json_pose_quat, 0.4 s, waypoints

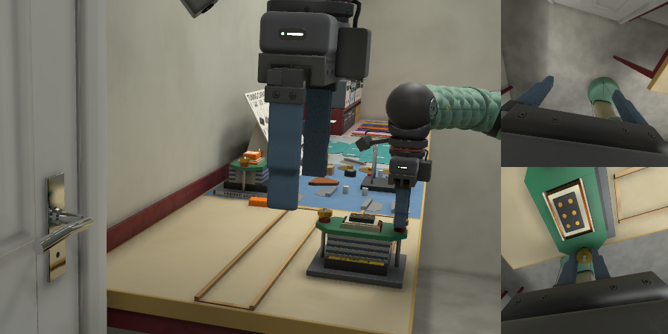R 548 -236 108, 0 1 -100, -6 -100 -1, 27. L 605 470 320, 0 0 -100, 0 -100 0, 110. Base. Camera 513 951 422, 26 -95 -19, -96 -28 4
{"right": {"position": [0.548, -0.236, 0.108], "rotation": [0.003, -1.000, 0.031, 0.001], "gripper": 0.027}, "left": {"position": [0.605, 0.470, 0.320], "rotation": [0.001, 1.000, 0.000, -0.001], "gripper": 0.110}, "base": [0.000, 0.000, 0.000]}

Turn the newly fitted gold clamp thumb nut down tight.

{"right": {"position": [0.550, -0.236, 0.108], "rotation": [-0.001, -0.899, 0.437, -0.001], "gripper": 0.000}}
